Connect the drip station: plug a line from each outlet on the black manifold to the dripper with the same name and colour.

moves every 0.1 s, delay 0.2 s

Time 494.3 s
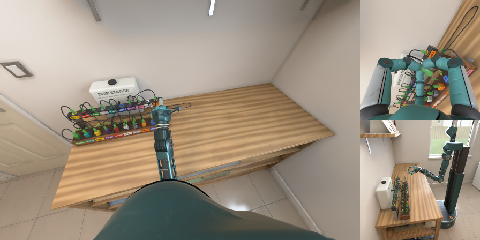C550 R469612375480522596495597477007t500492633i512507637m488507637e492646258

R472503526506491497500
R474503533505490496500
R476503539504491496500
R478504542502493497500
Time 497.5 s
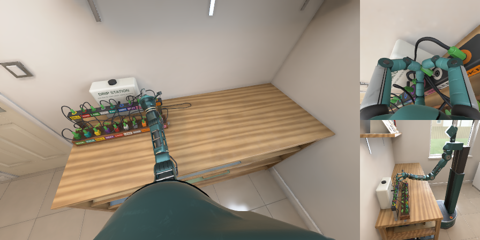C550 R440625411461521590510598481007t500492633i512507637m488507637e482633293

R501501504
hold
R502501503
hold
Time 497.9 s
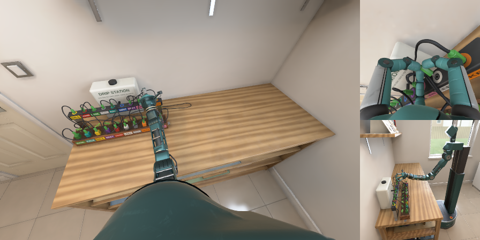C550 R441624413462521590510598481007t500492633i512507637m488507637e482632294

hold
R502502502
hold
R502503502
hold
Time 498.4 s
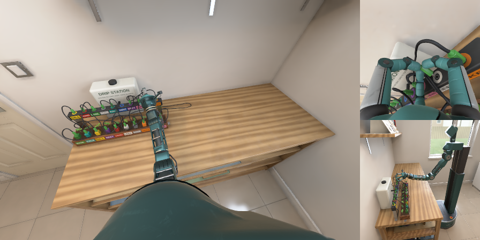C550 R441624413462521590509598481007t500492633i512507637m488507637e482632294

R502504502
R502506502
R502507502
R503508501
R504508498
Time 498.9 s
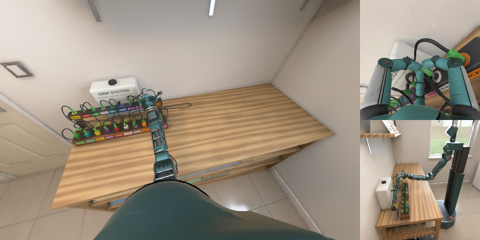C550 R441625413462521590510598482007t500492633i512507637m488507637e482632294

R505508495
R505508492
R505510490
R505514492i479488482m521488482
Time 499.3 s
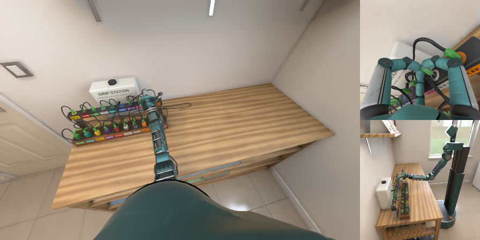C550 R442625411462520590509598482007t500491633i512507638m488507638e482633293

R504518494t500508495
R504522495
R504524495
R503524497
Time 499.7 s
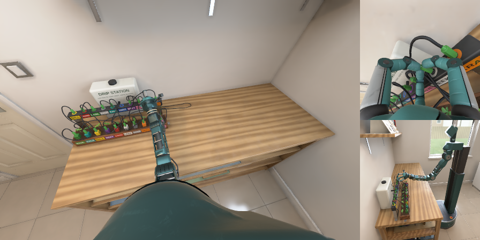C550 R442625409462518591509598484007t500492633i512507639m488507639e483634291

hold
hold
R501513499
R500507500
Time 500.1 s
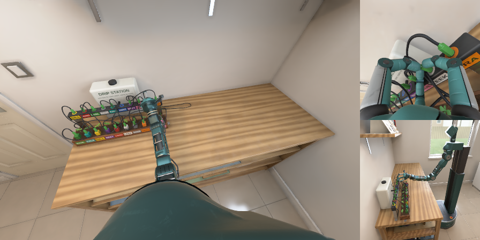C550 R443627409462517591509598485007t500492633i512507640m488507640e483635291

R500503500
R500500500
R500500500t500503498i484491485m515491485
Rt500494502i496498493m504498493
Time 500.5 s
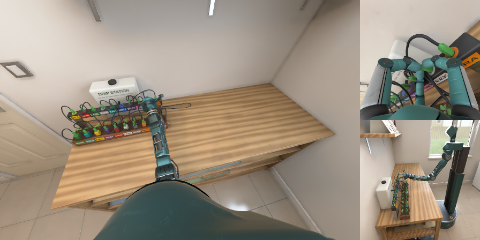C550 R443626408462520590509598482007t500492632i512507640m488507640e483635289

Rt500488504i504503497m495503497
Rt500487505i506503497m494503497
Rt500486506i505503498m494503498
Rt500488505
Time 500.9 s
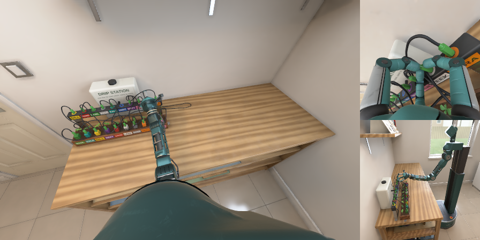C550 R443626408462521590510598481013t500488632i514508637m486508637e483635289

Rt500490505i501500500m496502500
R499500501m497502501
R500497498t500493505
R502495494t500493505m497502502
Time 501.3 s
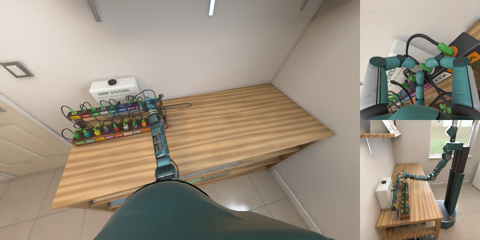C550 R443627408462521590510598481024t500480635i518511636m482510635e483635289

R505493488
R507489483t500499501m500500501
R509486477t500505498m502499500
R511484474t500506497
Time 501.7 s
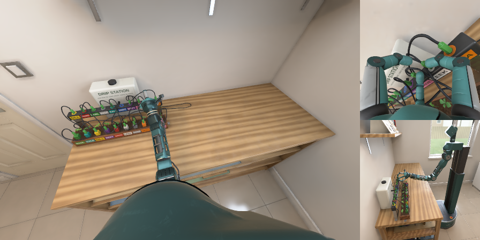C550 R444624404462521590510598481031t500473640i518510636m480512636e484637286

R512484474m502499500
R511486477
R506491485
Rt500501500
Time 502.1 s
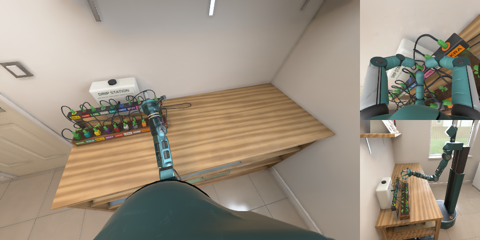C550 R449618393462521590510598481025t500479637i518510636m482511636e487641278

hold
hold
R500500500
hold
